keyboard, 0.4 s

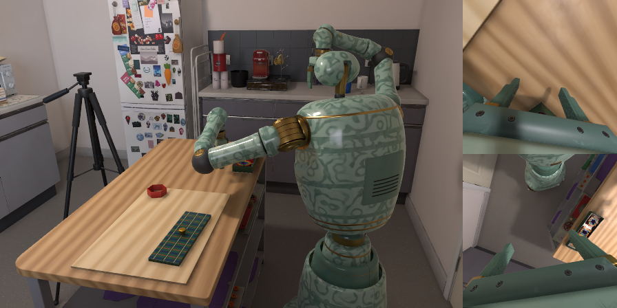R 394 302 1624, 0 100 -1, -89 0 -46, 110. L -68 624 1505, -1 100 1, -38 -1 92, 79. Base. Camera 695, -1 36 93, 100 2 0

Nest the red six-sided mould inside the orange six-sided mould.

L> a76 r2 s55 e5
